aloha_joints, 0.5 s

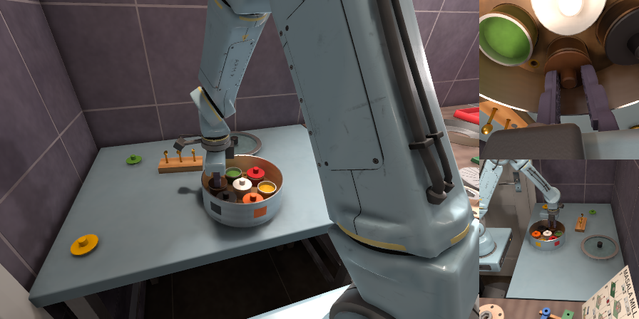R joints -21 25 -7 119 -6 42 103, 475 113 62, 0 0 -100, -97 23 0, 22. Torso joints 479. Camera 17 188 402, 81 -24 -53, -28 -96 0
[-0.359, 0.438, -0.117, 2.069, -0.112, 0.739, 1.798, 0.30, 0.479]

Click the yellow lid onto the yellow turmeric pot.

[-0.389, 0.365, -0.115, 2.040, -0.096, 0.828, 1.832, 0.30, 0.479]
